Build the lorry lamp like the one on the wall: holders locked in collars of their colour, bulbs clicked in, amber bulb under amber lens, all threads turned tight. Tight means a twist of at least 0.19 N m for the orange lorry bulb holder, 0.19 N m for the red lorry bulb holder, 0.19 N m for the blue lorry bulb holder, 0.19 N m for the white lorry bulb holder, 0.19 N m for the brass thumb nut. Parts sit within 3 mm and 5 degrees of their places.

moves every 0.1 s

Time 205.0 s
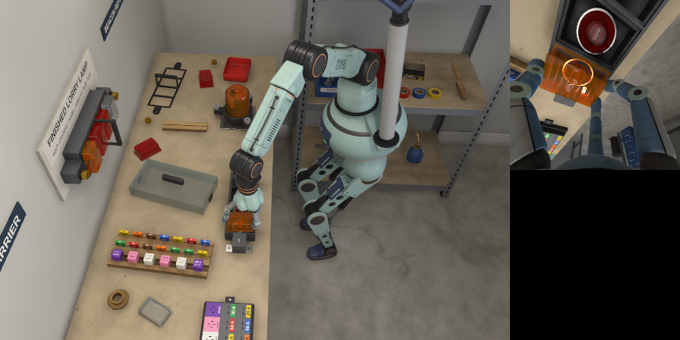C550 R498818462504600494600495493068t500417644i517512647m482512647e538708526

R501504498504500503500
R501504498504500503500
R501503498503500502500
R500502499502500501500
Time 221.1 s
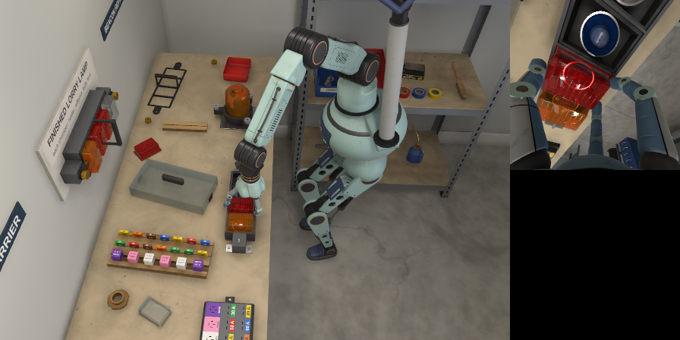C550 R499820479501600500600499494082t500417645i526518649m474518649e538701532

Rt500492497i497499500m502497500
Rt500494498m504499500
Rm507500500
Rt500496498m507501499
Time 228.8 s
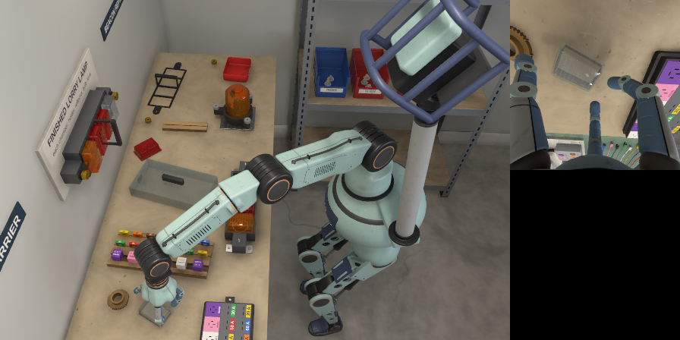C550 R437819387497600494586500448088t500404640i526515646m474515647e509736438

hold
hold
R498508499
R497516497
R498521497
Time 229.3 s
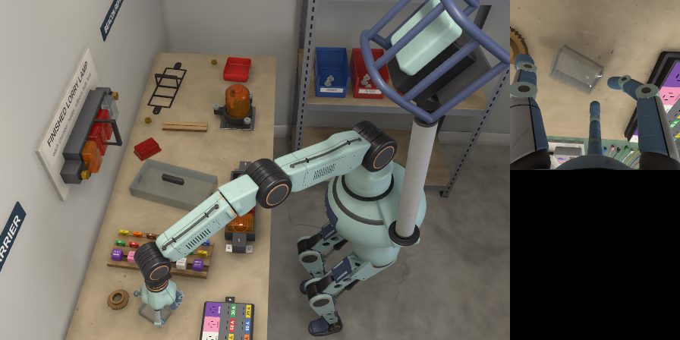C550 R436823386497600494586500448088t500404640i526515646m474515647e508740437

R499520498
R499516499499500501500
R499512499
R500507500
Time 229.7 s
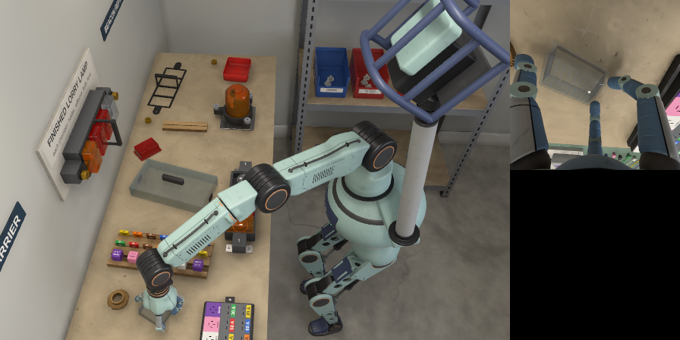C550 R436830386496600494586500448088t500404640i526515646m474515647e508744437

hold
hold
Rt500506503i497498501m504498501
Rt500502501
Rt500503501i497498501
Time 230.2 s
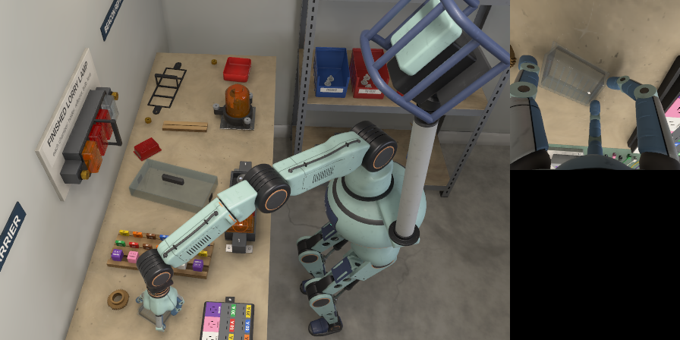C550 R436830386496600494586500448083t500408642i524514647m476514647e508744437

Rt500503501i496498501m504497501
Rt500504501i495497500m505497500
Rt500505502i495497499m505497499
Rt500506502i494496499m506497499
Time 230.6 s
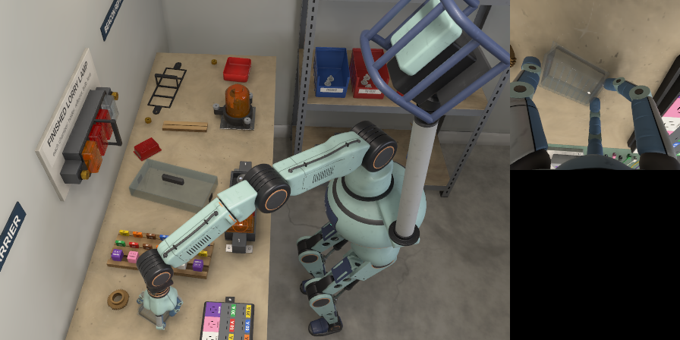C550 R436830386496600494586500448073t500411643i520512648m481511648e508744437

Rt500507502i494496498m506496498
Rt500507502i494496498m506496498
Rt500508502i494494497m507494497
Rt500512503i494493497m507493496
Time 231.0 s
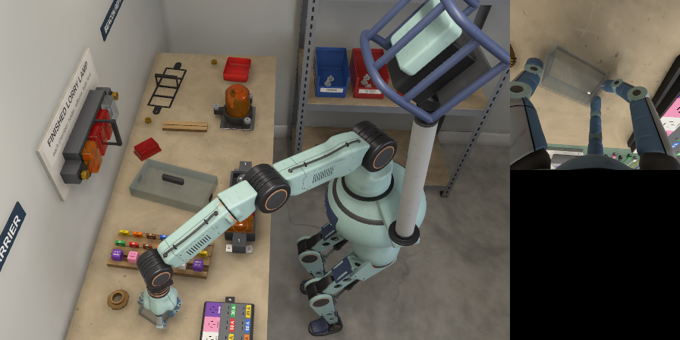C550 R436830386496600493586500448067t500414643i516511647m485510647e508744437

Rt500515504i494492496m506492496
R500499500t500516505i495491496m505491496
R500492501500501500500
R501483504500505500500
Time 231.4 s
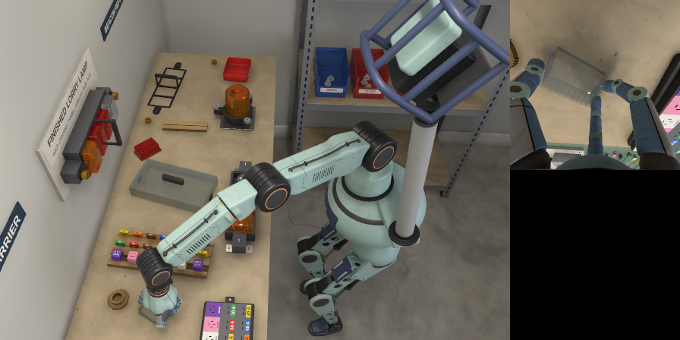C550 R436827386496600494585500447065t500416644i516511647m485511647e508743437

R505476515500514500500
R510474526500523500500
R514476534500527500500
R516481538500529500500
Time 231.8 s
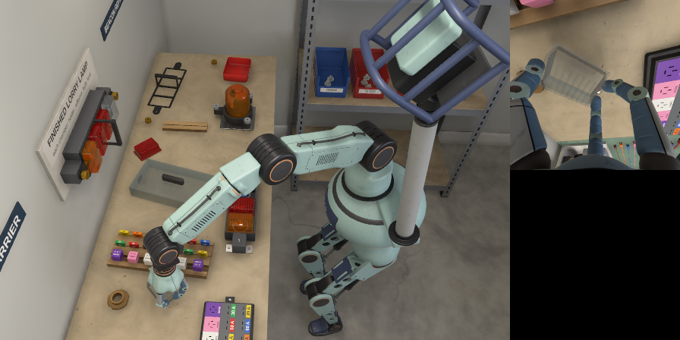C550 R439818396494600495566500425066t500416644i516511647m485511647e511723443

R516484540500530499500
R516487541500529499500
R516488542500529499500
R516489542501529499500
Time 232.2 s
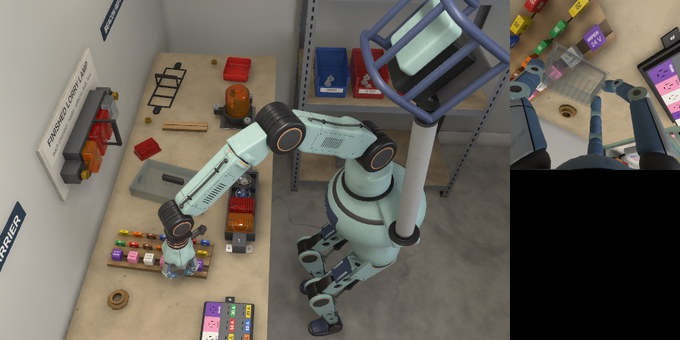C550 R447812416493600497522499402065t500416644i516511647m485511647e516705453

R516491541501529500500
R516492541500529500500
R517492542500529499500
R517493542500529499500
